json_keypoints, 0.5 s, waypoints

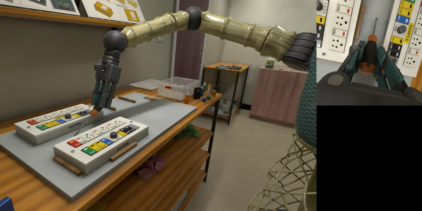R 864 -327 894, 25 22 -94, 65 -76 0, 29. Base. Camera 841 389 1138, -26 -91 -34, -97 25 5
{"arm": {"points": [834.3, -352.8, 1007.1, 848.3, -307.7, 894.0, 880.6, -345.3, 893.9]}, "base": [0.0, 0.0, 0.000]}

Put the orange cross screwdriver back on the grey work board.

{"arm": {"points": [845.6, -341.9, 962.2, 832.3, -322.2, 842.3, 862.6, -357.7, 842.1]}, "base": [0.2, 0.0, 0.001]}
